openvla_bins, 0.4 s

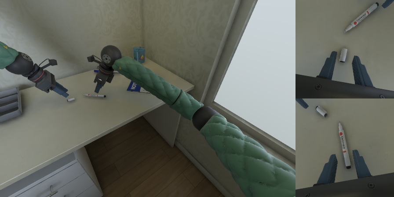R -261 -55 706, -49 63 60, 10 -65 76, 34. L -422 -31 678, 40 51 76, 51 56 -65, 34. Camera 477, 0 -76 -65

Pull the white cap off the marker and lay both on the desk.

146 107 107 128 128 128 78 112 111 101 128 128 128 78
